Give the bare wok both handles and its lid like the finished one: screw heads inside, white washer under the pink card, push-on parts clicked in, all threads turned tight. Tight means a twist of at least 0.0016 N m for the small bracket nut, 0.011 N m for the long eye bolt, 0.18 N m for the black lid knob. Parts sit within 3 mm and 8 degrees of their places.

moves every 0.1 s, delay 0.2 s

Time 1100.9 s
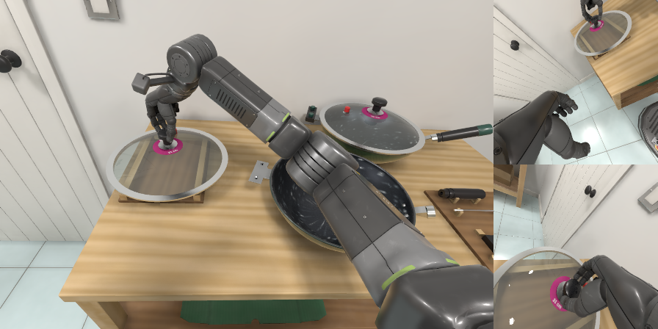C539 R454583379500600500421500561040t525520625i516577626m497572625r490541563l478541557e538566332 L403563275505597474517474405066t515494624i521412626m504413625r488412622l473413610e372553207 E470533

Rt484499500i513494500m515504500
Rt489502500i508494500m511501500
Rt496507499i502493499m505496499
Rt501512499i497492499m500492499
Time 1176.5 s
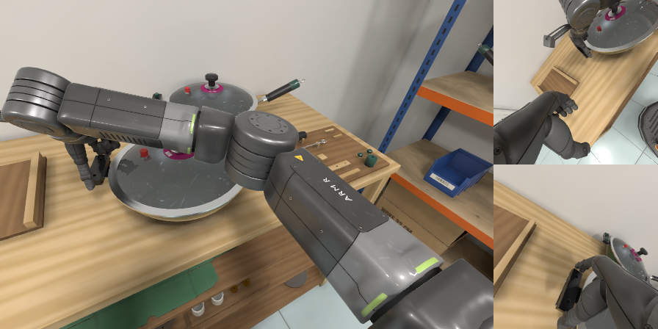C540 R425592354500600499482500598096t515491624i524603625m507603625r490542561l479539556e509556326 L402567281504597474514474405066t515494624i521412626m504413625r488412622l473413610e369556214 E470533

Ri500504499r500500502l501500502
Ri500505498r500500502
Ri500503499
Rr500499501l500501501
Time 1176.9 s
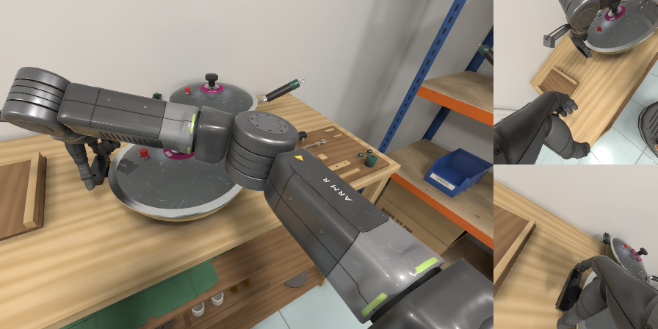C540 R425592354500600500482500598096t515490624i523601626m507603625r490542563l479539558e509556326 L402567281504597474514474405066t515494624i521412626m504413625r488412622l473413610e369556214 E470533

Rr500499501 Li500499500
Ri500501500 Lt500504501i500495501m500497501r500506499
Rr500499501 Lt500511500i501488500m501491501r500528489l502516501
Lt501515499i502486499m502485500r501545466l506542487
Lt501513498i502489498m502485499r502536451l506547463
Lr502516459l502525454
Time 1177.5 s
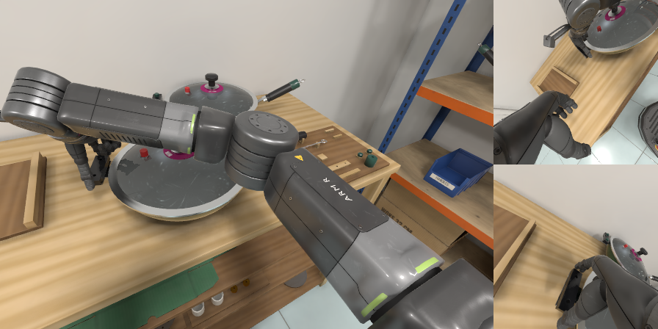C540 R425592354500600499482500598096t515490624i523603625m507603625r490540566l479539560e509556326 L402567281504597474514474405077t514499625i521406626m504409626r488424619l473417611e369556214 E470533

Lt500503499r501502480l500505468
Ll500499486
Lr500500498l501500497
Ll501500498
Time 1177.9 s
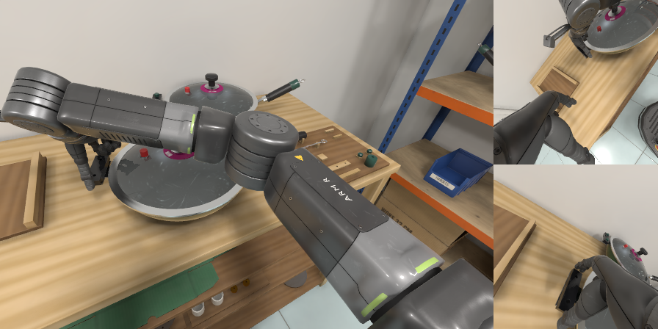C540 R425592354500600500482500598096t515490624i523603625m507603625r490540566l479539560e509556326 L402567281504597474514474405096t515512623i523397625m506394625r490460568l478461566e369556214 E470533

Ll501500498
hold
Ll500500499
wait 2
R501486500
R501476500
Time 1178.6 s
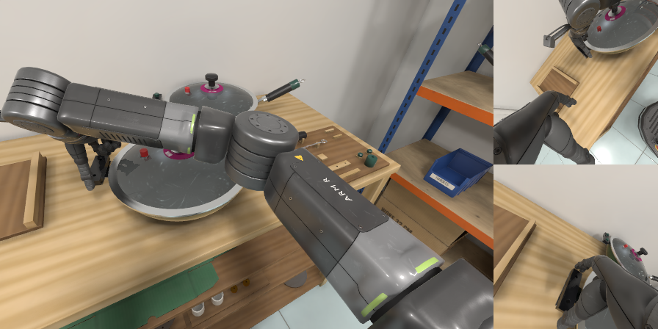C540 R425592354500600500482500598096t515490624i523603625m507603625r490540566l479539560e509556326 L402567281504597474514474405096t515512623i523397625m506394625r490460566l479462560e369556214 E470533

R502480499
hold
hold
hold
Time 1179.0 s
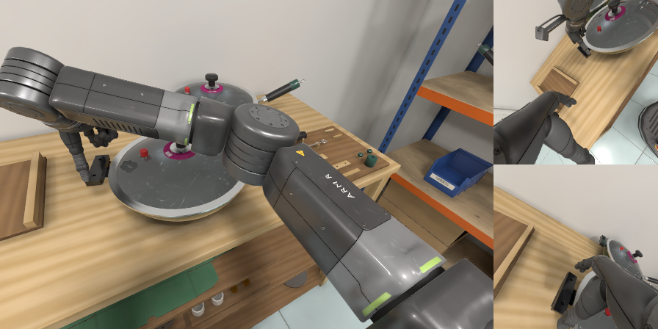C540 R425586354500600500482500598096t515490624i523603625m507603625r490540566l479539560e508553325 L402567281504597474514474405096t515512623i523397625m506394625r490460566l479462560e369556214 E470533

hold
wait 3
R501486500t500505501i500497500m500497500 Lt500492501i500502500m500504500
R503472500t500511501i500491500m500491500 Lt500486501i500508500m500509500
R512459498t500513500i500488500m500488500e504476500 Lt500484501i501510500m500512500
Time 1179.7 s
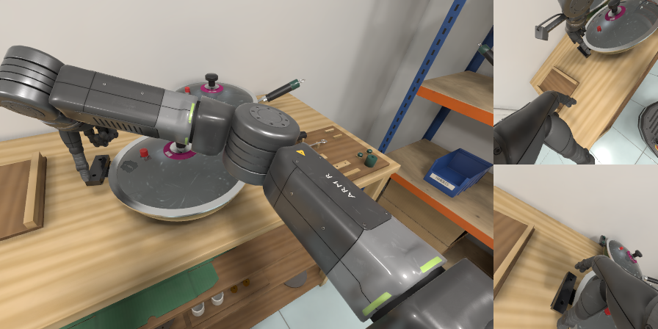C540 R425586354500600499482501598096t515490624i523603625m507603625r490540566l479539560e508553325 L402567281504597474514474405096t515512623i523397625m506394625r490460566l479462560e369556214 E470533

R525456497501499500500t500511500i500489500m500488500 Lt500486500i501508499m500512500
R542465496t500510500i500488500m500488500 Lt500486500i500509499m500512500
R555480495500499500500t500512500i500488500m500488500e548487519 Lt500488500i500511500m500512500
R562488495t500512500i500489500m500488500e558490519 Lt500494500i500512500m500512500
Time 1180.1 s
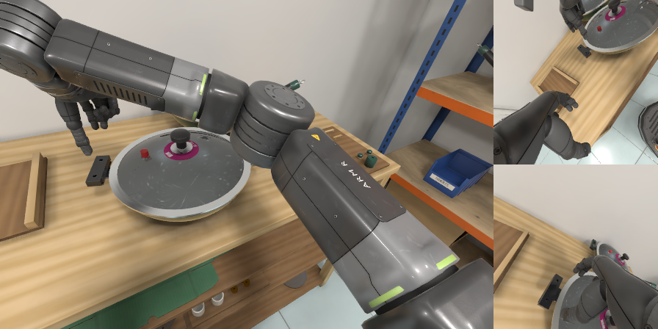C540 R432570354500600501481499598070t515505625i523589626m507589625r490540566l479539560e512545326 L402568281504597474514474405069t515493624i524409626m506409625r490460566l479462560e370556214 E470533

R563489495500498499500t500510500i500488500m500488500e560489514 Lt500496500i500505500m500505500
R562492497499498499500t500509500i500495500m500490500e559492509 Li500505500m500505500
R562493500t500502500i500495500m500495500e560495505 Lt500496500i500502500m500502500l500499499
R562498506t500503500i500497500m500497500e559502502 Lt501483497i499509499m500509498r500500498l500499498
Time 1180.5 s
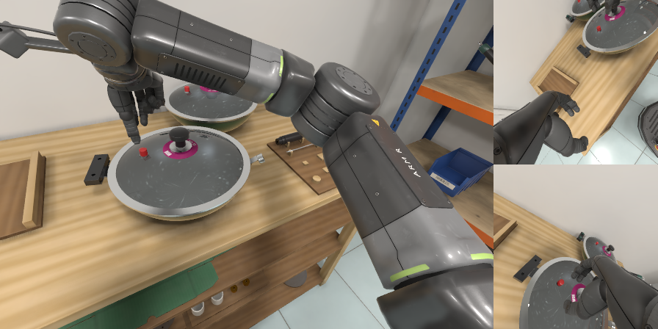C540 R456564351500600501479499598040t515518625i523573626m507574625r490540566l479539560e534541333 L402567281504596474514474405048t515484624i524420625m506420625r490460566l479462560e369556214 E470533

R562499511t500503499 L501499501t500498500i500502500m500502500r500500499l500500499
R561500514t501515497i500493499m499493498r500501498l500500498 L501499505500497497500t499505500i500499500r500500501l500500501e500496499
R561502514t500502500i500498500m500499500r500501500l500499500 L501501509500493493500t499509501m500497501r500500501e500494498
R560501514i500501500m500502501 L500503514501488488500e500499499
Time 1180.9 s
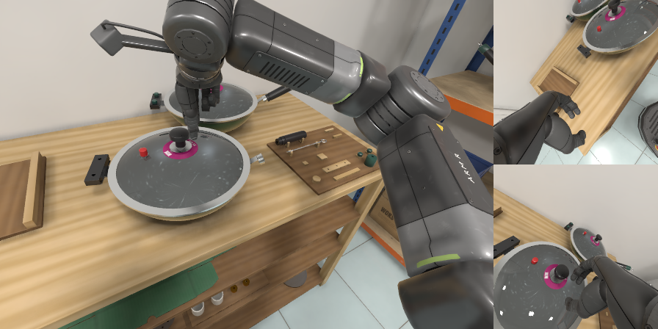C540 R482564354500600501479499598031t515523624i523570626m507569625r490540566l479539560e559541333 L402567281505596474515474405035t516476623i523426625m506426625r490460565l478461559e369556214 E470533

R560502515m500503501r500500501l500500501 L500504519501485485500
R559504519 L500505522501484483500
R557508522 L500505522500484483500
R555510524 L500506521500484483500
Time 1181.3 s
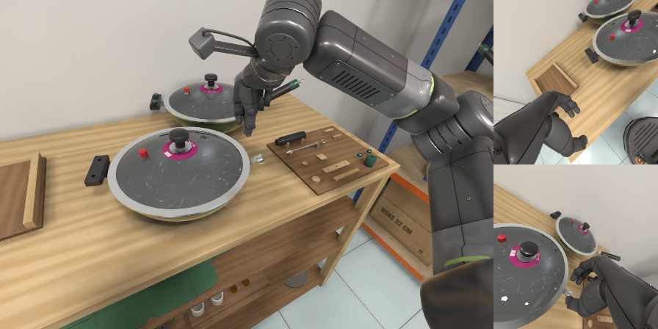C540 R510565361500600500479500598030t515524624i523569625m506569625r490541566l478539560e587548325 L402569290530593478528469409043t515482624i523423625m506424625r490460566l478461560e369557215 E470533

R554511525 L500506520499483483500
R554511526 L499507520498483484500
R553511526501501500500 L500507519498484484500
R554512526 L501507519498484484500
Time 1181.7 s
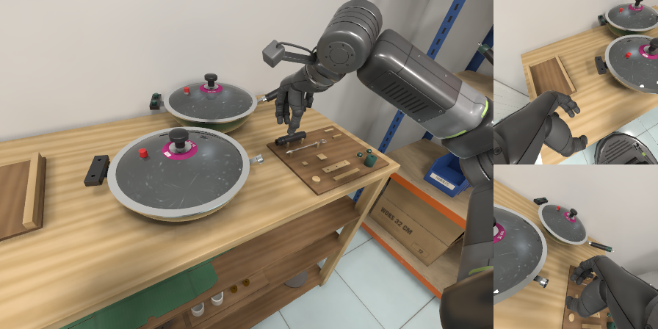C540 R533570371500600500479500598030t515524625i523569625m506569625r490541566l478539560e603553314 L403572299556582486540459418044t515482624i523423625m506424625r490460566l478461560e369561218 E470533

R553512526500501500500 L500507519497484484500
R553511526 L500508519496484484500
R554512527 L500509519496483483500
R553512526501501500500 L501509519495483483500
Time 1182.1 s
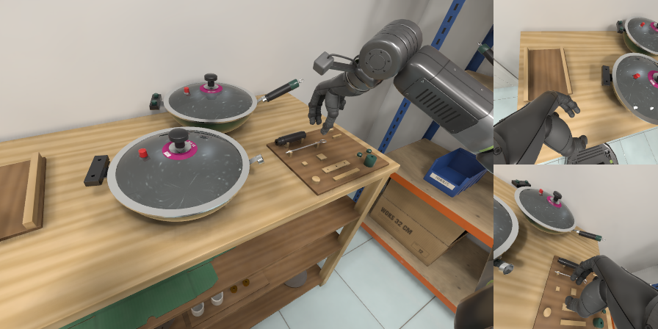C540 R553575381500600500480500598030t515524625i523569625m506569625r490541566l478539560e610555307 L404574307574568496546446429044t515482624i523423625m506424625r490460566l478461560e370564220 E470533

R553511526 L501509518495484484500
R553511526 L501509518494484484500
R553511526 L501509518494484484500
R554512526 L501509518493484483500
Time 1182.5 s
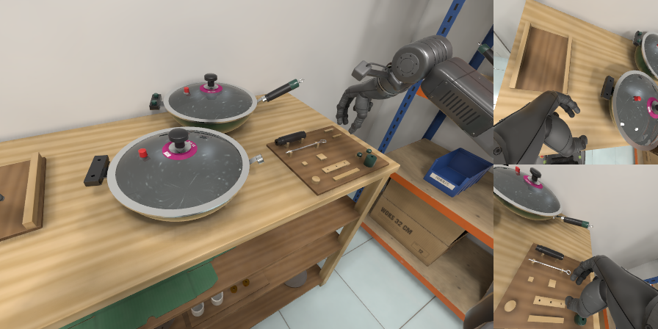C540 R576581392500600500481500598030t515524625i523569625m506569625r490541566l478539560e614556302 L405577316587549511546430445044t515482624i523423625m506424625r490460566l478461560e371568223 E470533

R552512525501501499500 L501510517493485484500
R548513523 L501510517493485484500
R541516520e489499515 L502510517493485484500
R527524513 L502509517492485484500
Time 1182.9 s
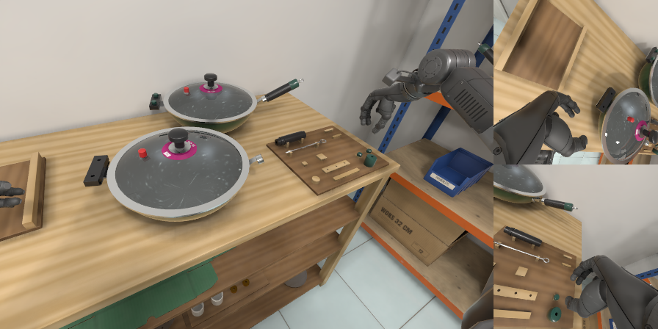C540 R601588405500600500479500598030t515524625i523569625m506569625r490541566l478539560e618558306 L411582321591530530539415465044t515482624i523423625m506424625r490460566l478461560e381573222 E470533

R514528506 L503510517492485484500
R504527501 L503510517491485484500
R501518499 L502510517491485484500
R499508498 L502510516491486485500
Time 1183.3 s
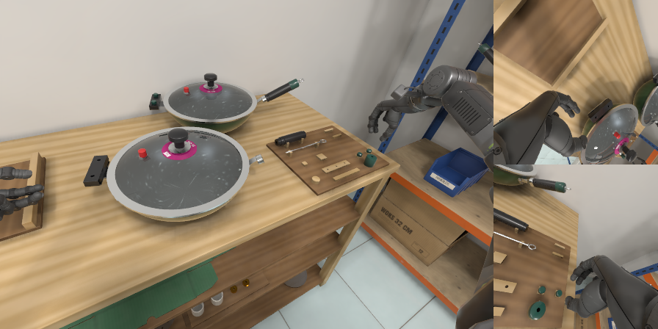C540 R611600410500600500479500598030t515524625i523569625m506569625r490541566l478539560e615560310 L412587330586511549521403485044t515482624i523423625m506424625r490460566l478461560e383579226 E470533

L504510515492487486500
R499498499 L509514516494490489500
L512519516496494493500
L512516512498497497500
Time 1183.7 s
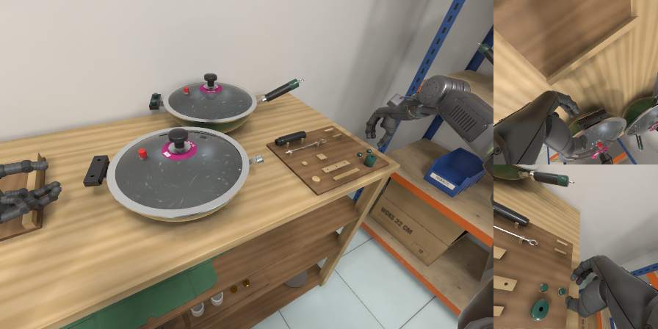C540 R611602410500600501479500598030t515524625i523569625m506569625r490541566l478539560e615560309 L414592338577501564503400498044t515482624i523423625m506424625r490460566l478461560e386583230 E470533

L509511507
L504505502
hold
hold
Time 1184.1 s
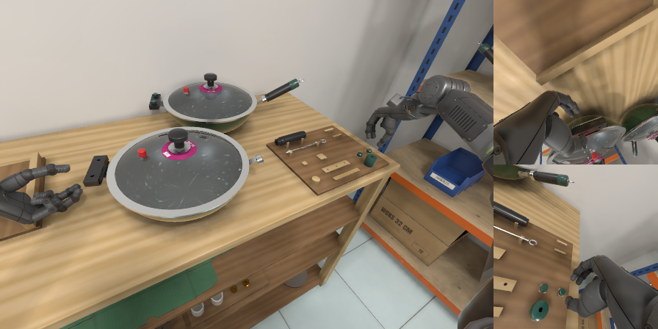C540 R611603410500600501479500598030t515524625i523569625m506569625r490541566l478539560e615560309 L418597342575500566500400500044t515482624i523423625m506424625r490460566l478461560e388585233 E470533

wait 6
R498498498 L499498498
hold
R499498498 L499498498
hold
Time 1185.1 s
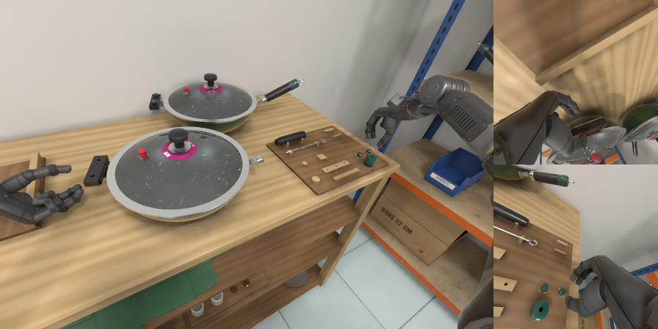C540 R610602410500600501479500598030t515524625i523569625m506569625r490541566l478539560e615560309 L418597342575500566500400500044t515482624i523423625m506424625r490460566l478461560e388585233 E470533

R499498498
hold
L502499501
L505499504
L508499507
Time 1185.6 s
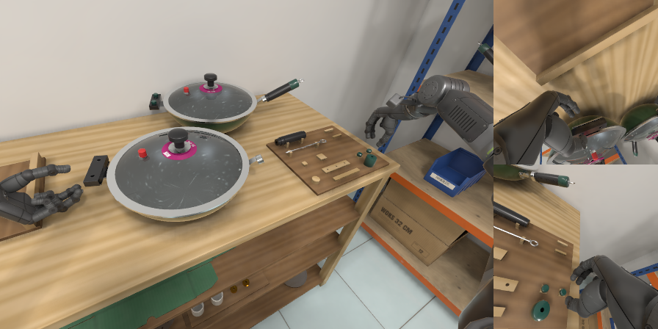C540 R610602410500600501479500598030t515524625i523569625m506569625r490541566l478539560e615560309 L418597342575500566500400500044t515482624i523423625m506424625r490460566l478461560e388585233 E470533

L510499508
L511499508
L511499508
L510499508
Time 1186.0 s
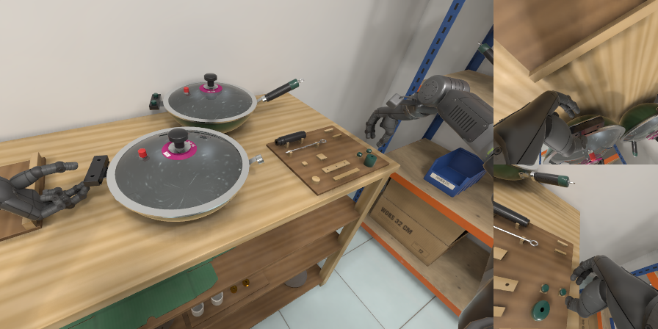C540 R610602410500600501479500598030t515524625i523569625m506569625r490541566l478539560e615560309 L421597346575500566500400500044t515482624i523423625m506424625r490460566l478461560e390585237 E470533

L510499507
L508499506
L506499504
L503499502
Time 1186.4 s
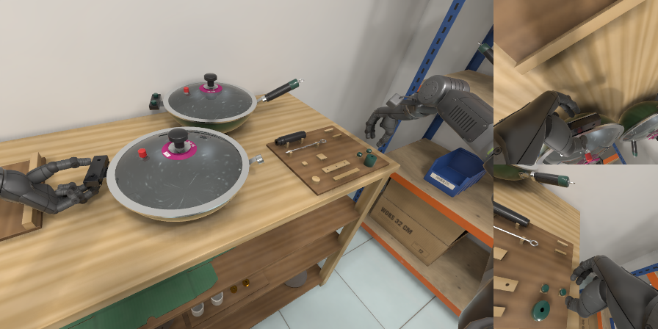C540 R610602410500600501479500598030t515524625i523569625m506569625r490541566l478539560e615560309 L425597349575500566500400500044t515482624i523423625m506424625r490460566l478461560e392585239 E470533

hold
hold
hold
Lt500495500i500504500m500504500
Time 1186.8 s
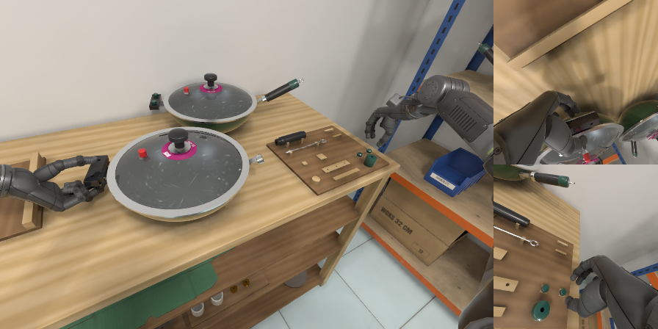C540 R610602410500600501479500598030t515524625i523569625m506569625r490541566l478539560e615560309 L427597351575500566500400500044t515482624i523423625m506424625r490460566l478461560e393585241 E470533

Li500505500m500505500
Lt500495500m500505500
Lt500496500i500505500m500505500
Li500505500m500505500
Lt500497500i500505500m500505500
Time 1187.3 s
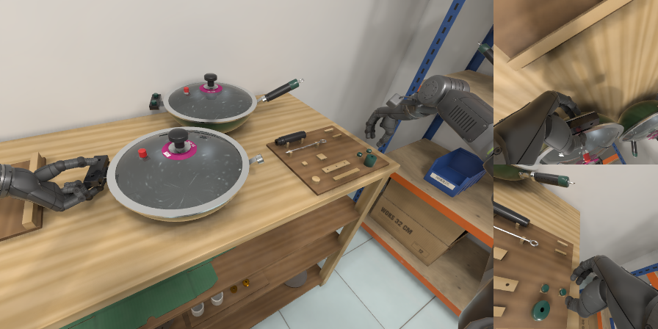C540 R610602410500600501479500598030t515524625i523569625m506569625r490541566l478539560e615560309 L427597351575500566500400500033t515477624i523428625m506429625r490460566l478461560e393585241 E470533

Lt500497500i500505500m500505500
Lt500497500i500505500m500505500
Lt500496500i500505500m500505500
Lt500496500i500505500m500505500
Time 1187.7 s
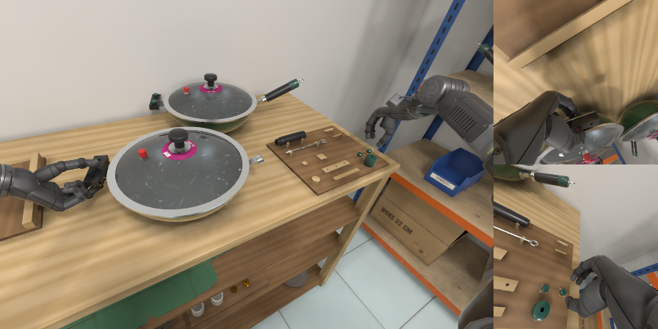C540 R610602410500600501479500598030t515524625i523569625m506569625r490541566l478539560e615560309 L427597351575500566500400500023t515474624i523435625m506436625r490460566l478461560e393585241 E470533

Lt500496500i500503500m500500499
Lt500496500i500499499m500499499
Lt500499499i500502499m500502499
Lt501486495i499510497m500509497r500500499l501500498
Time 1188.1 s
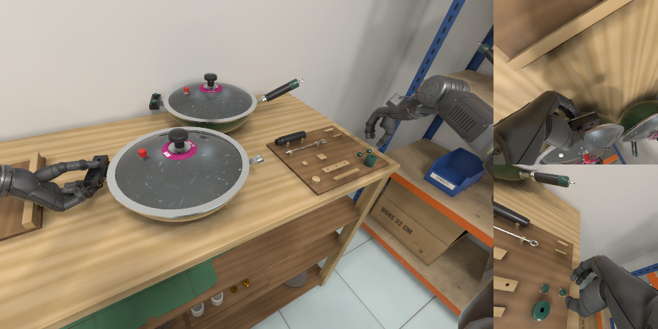C540 R610602410500600501479500598030t515524625i523569625m506569625r490541566l478539560e615560309 L427597351575500566500400500016t515470624i524438626m506438625r490460566l478461560e393585241 E470533

Lt503471488i497518494m499517493r500500497l501500497
Lt506458477i496525489m498523488
Lt506458477i496524489r500500497l501500497
Lm498522488r500500497
Lr500500497l500500498
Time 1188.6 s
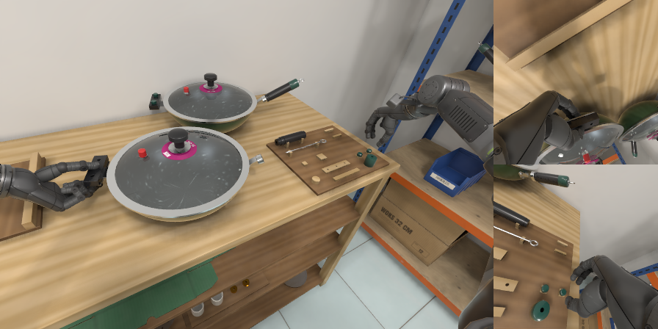C540 R610602410500600501479500598030t515524625i523569625m506569625r490541566l478539560e616560309 L427597351575500566500400500010t515466623i520440625m508440624r490460563l479461557e393585241 E470533

Lr500500497l500500498
Ll500500498
Lt506460477r500499497l500499498
Ll500499498
hold
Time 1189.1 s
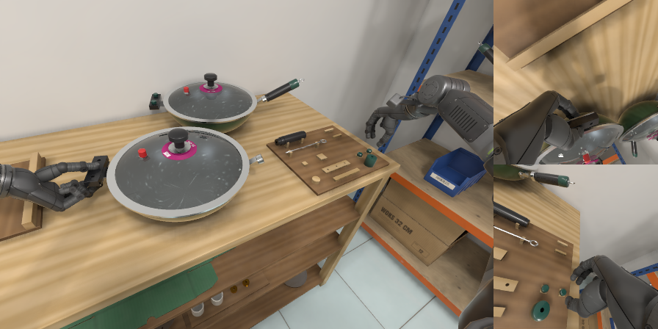C540 R610602410500600501479500598030t515524625i523569625m506569625r490541566l478539560e616560309 L427597351575500566500400500010t515466623i520440625m506440625r490460559l479461554e393585241 E470533

hold
Lr499499499l500499499
hold
L501497498
Lt505460477r500498499
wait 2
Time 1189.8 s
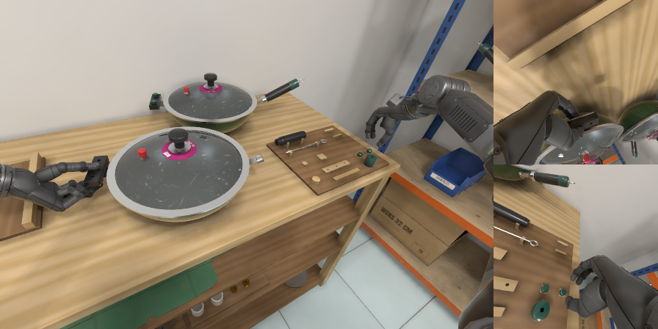C540 R610602410500600501479500598030t515524625i523569625m506569625r490541566l478539560e616560309 L427597350575500566500400500010t515466623i520440625m506440625r490459556l478459551e393585241 E470533

Lt503474489i500516494m499514493
Lt500495499i500503499m500503499r500501500
Lt500501500i500499500m500499500
Lt500501500i499499500m500499500
Lt500502500i499499500m500499500
Lt500503500i499499500m500499500
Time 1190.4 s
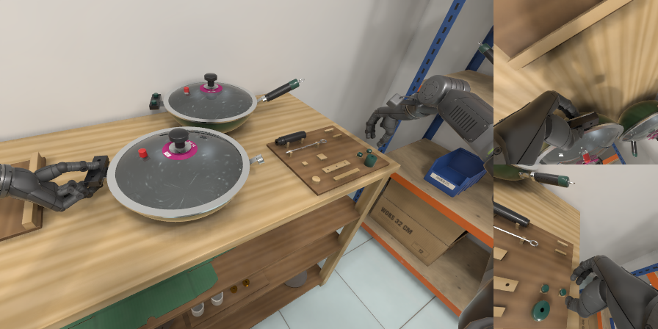C540 R610602410500600501479500598030t515524625i523569625m506569625r490541566l478539560e616560309 L427597350575500566500400500013t514467624i520438625m506438625r490458556l478459551e393585241 E470533

Lt500508500i501493499m500494499r500501502l500501501
Lt500513500i502486499m500487499r500501507l500501503
Lt500512501i503486500m500487500r500501507l501503504
Li503494501m500493501r500501506l501501505
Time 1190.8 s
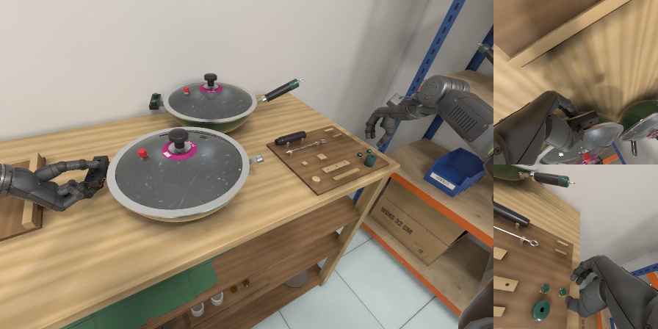C540 R610602410500600501479500598030t515524625i523569625m506569625r490541566l478539560e616560309 L427597350575500566500400500025t514473623i520433625m506433625r490459557l478459552e393585241 E470533

Lr500500505
Lr500500506l500500503
Lt501500500r500500506
Lr499500505l500500502
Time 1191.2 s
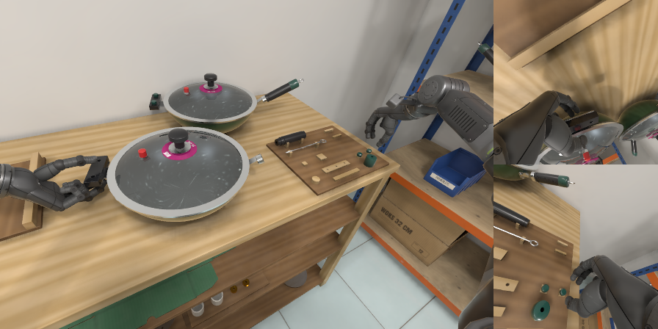C540 R610602410500600501479500598030t515524625i523569625m506569625r490541566l478539560e615560309 L427597350576500566500400500044t514483624i523423626m506423625r490460564l479461557e393585241 E470533

hold
hold
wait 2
L497500497r501500501
L493500493
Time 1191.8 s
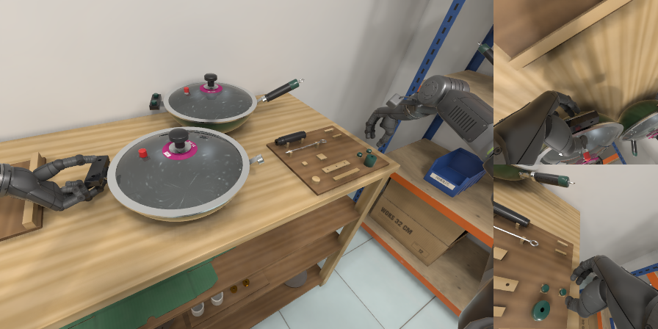C540 R610602410500600501479500598030t515524625i523569625m506569625r490541566l478539560e615560309 L427597350576500565500400500044t515483624i524424626m506423626r489460569l478461560e393585241 E470533

L487499488r501500499
L483496484r500499497
L481495483
L482494483e491495487
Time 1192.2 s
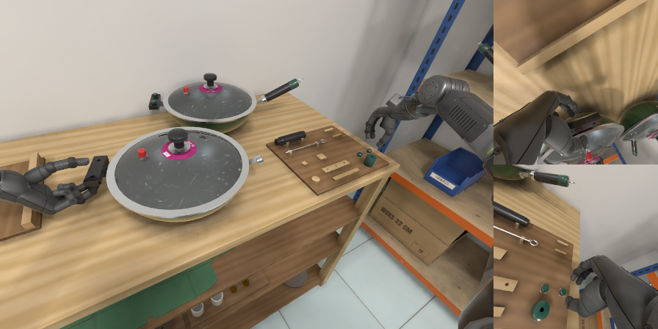C540 R610602410500600501479500598030t515524625i523569625m506569625r490541566l478539560e615560309 L422596346575500566500400500044t515483624i524424626m506423626r490460568l478461560e390585237 E470533

L486495487r500500499
L489495490
hold
L497498497
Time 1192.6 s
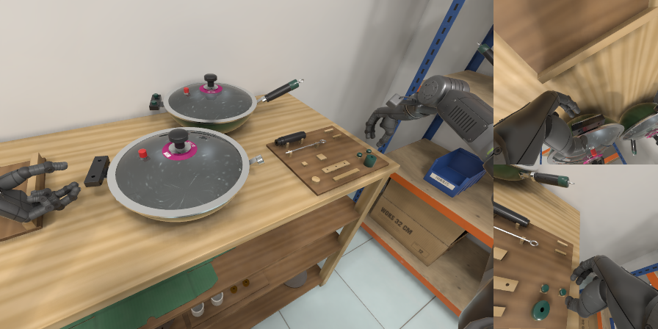C540 R610602410500600501479499598030t515524625i523569625m506569625r490541566l478539560e615560309 L417595342575500566500400500044t515483624i524424626m506423626r490459567l478461560e388584233 E470533

hold
hold
L500499499
hold
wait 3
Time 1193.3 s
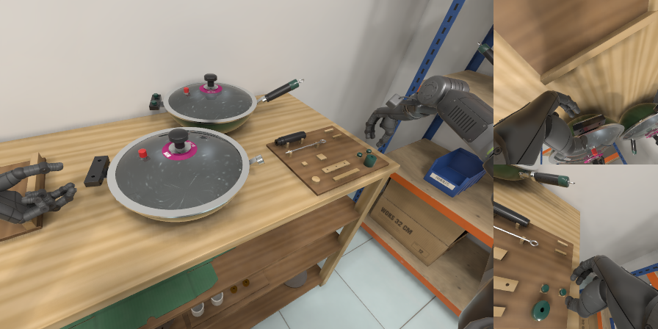C540 R610602410500600501479500598030t515524625i523569625m506569625r490541566l478539560e615560309 L416594341575500566500400500044t515483624i524424626m506423626r490459566l478461560e387584232 E470533

L499500499
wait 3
R500503498
R499508498
R498514498
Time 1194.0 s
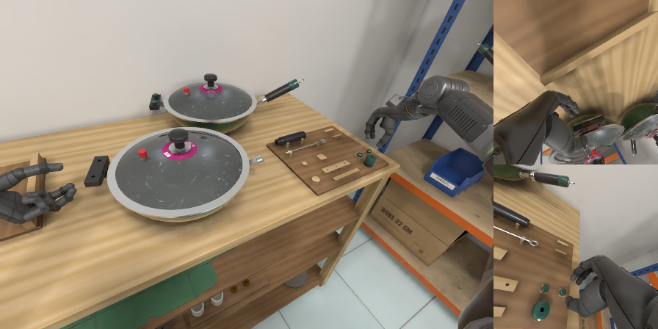C540 R610602410500600501479500598030t515524625i523569625m506569625r490541566l478539560e615560309 L415595341575500566500400500044t515483624i524424626m506423626r490459566l478461560e387584232 E470533

R498516498
R499515498
R499511498500501501500
R499508499
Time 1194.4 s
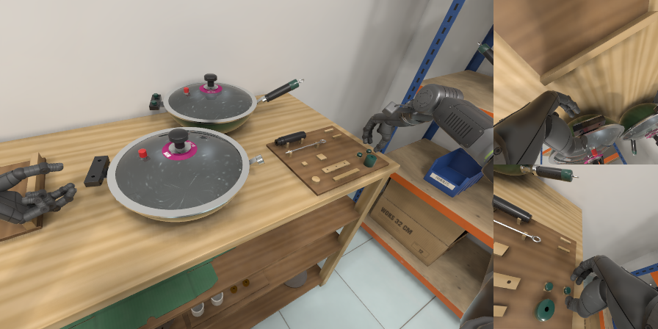C540 R610608410500600500479500598030t515524625i523569625m506569625r490541566l478539560e616561308 L415595341575500566500400500044t515483624i524424626m506423626r490459566l478461560e387584232 E470533

R499504499500500500500
R499501499
hold
hold
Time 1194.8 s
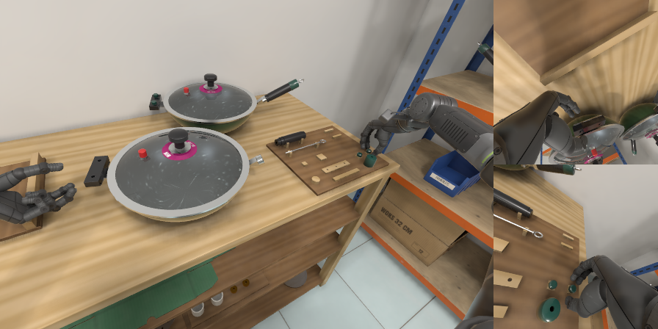C540 R609612410500600500480500598030t515524625i523569625m506569625r490541566l478539560e616562308 L415595341575500566500400500044t515483624i524424626m506423626r490459566l478461560e387584232 E470533

Rt500504500i500497500m500497500
Rt500506500i500495500m500495500
Rt500506500m500495500
Rt500505500i500495500m500495500
Rt500504500i500495500m500495500
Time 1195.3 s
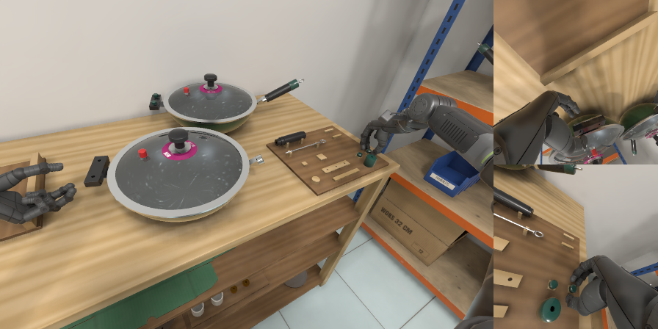C540 R609613410500600500479500598022t515529625i523566625m506565625r490541566l478539560e616562308 L415595341575500566500400500044t515483624i524424626m506423626r490459566l478461560e387584232 E470533

Rt500505500i500495500m500495500
Rt500505500i500495500m500499500
Rt499500500i500495500
Rt500502499i500498499m500498499
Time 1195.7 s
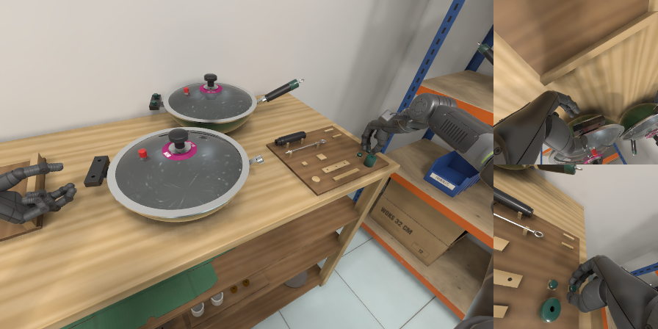C540 R609613410500600500479500598012t515533625i523560626m506561626r490541566l478539560e616562308 L415595341575500566500400500044t515483624i524424626m506423626r490459566l478461560e387584232 E470533

Rt501507498i500498499m500496499r500500499l501500499
Rr500500497l501500497
hold
Rr500500497l500500497
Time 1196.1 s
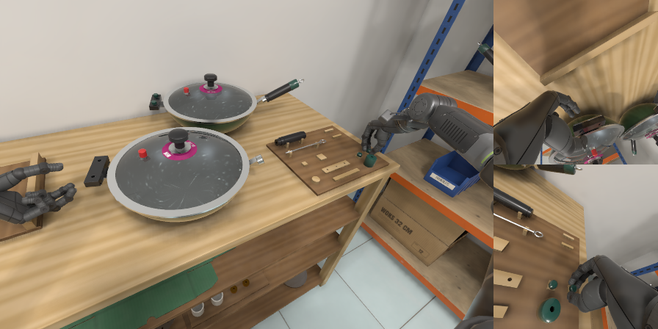C540 R610613410500600500480500598010t515534625i524558625m506560626r490541565l479539559e616562308 L415595341575500566500400500044t515483624i524424626m506423626r490459566l478461560e387584232 E470533

Rt501505499r500500497l500501498
Rr500501498
hold
hold
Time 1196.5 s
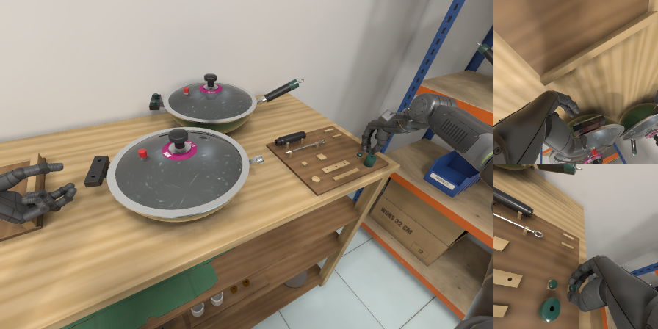C540 R610613410500600500480500598010t515535625i524559626m506560626r490541561l479540556e616562309 L415595341575500566500400500044t515483624i524424626m506423626r490459566l478461560e387584232 E470533

R499496498
R499492498
R500484499
R500475499
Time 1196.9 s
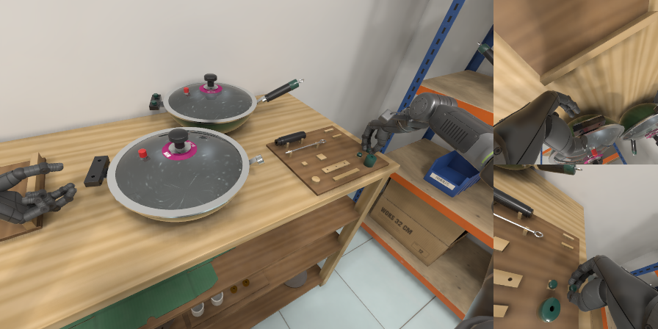C540 R609612410500600500479500598010t515535625i524559626m506560626r490541561l479540555e616562308 L416595341575500566500400500044t515483624i524424626m506423626r490459566l478461560e387584232 E470533

R499466498
R495461496500499500500i499497499r500500499l500500499
R485460491500498500500
R473465485500496500500
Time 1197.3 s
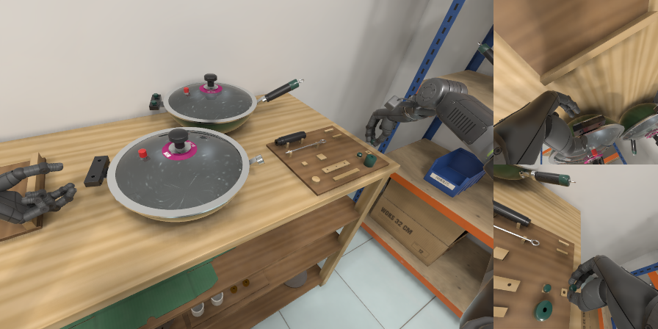C540 R609599409500600500479500598010t515535625i524559626m506560626r490541561l479540555e616560309 L415595341575500566500400500044t515483624i524424626m506423626r490459566l478461560e387584232 E470533

R464473480500495500500
R459480477500494500500
R457484476499494500500t502506498i499496498m500497498
R456484476499494500500t502507498r499501499l500500499
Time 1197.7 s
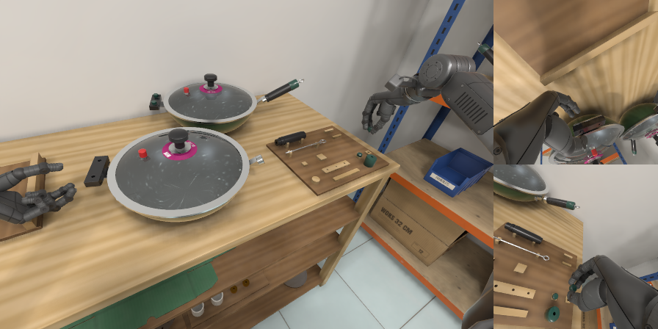C540 R598589403500600501474499596010t515535625i524559626m506560626r490541560l479540554e618559306 L415595341575500566500400500044t515483624i524424626m506423626r490459566l478461560e387584232 E470533

R456484477500494500500i499496499l500501499
R457484476500494500500t501507498r500501498
R456484476500494501500
R456484476499493501500
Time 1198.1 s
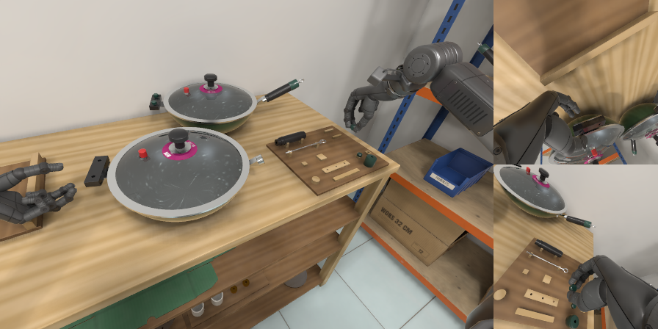C540 R579583394501600500465500594009t516535625i524559625m506559625r490542559l478541554e620558304 L416595341575500566500400500044t515483624i524424626m506423626r490459566l478461560e387584232 E470533

R456484476499493500500
R456484477500494500500e493496510
R455486479500494500500e491495513
R454487480500493500500
